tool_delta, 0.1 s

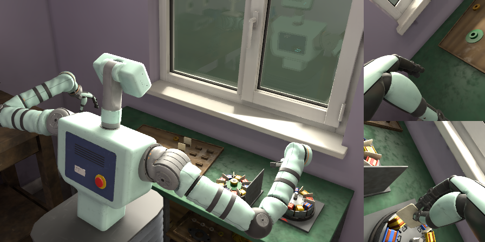R 398 877 1128, -1 100 0, 12 0 99, 0, tips 13 34 104, 19 45 105, 4 44 105. L -429 812 1550, 0 100 0, -58 0 -82, 81, tips 13 10 103, 18 -89 104, 3 -90 105. Base. Camera 1782, 1 49 87, 100 -1 0

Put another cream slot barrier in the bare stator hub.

R495495523501499499501t501512496i499493497m500493496 L500500500 B500500500
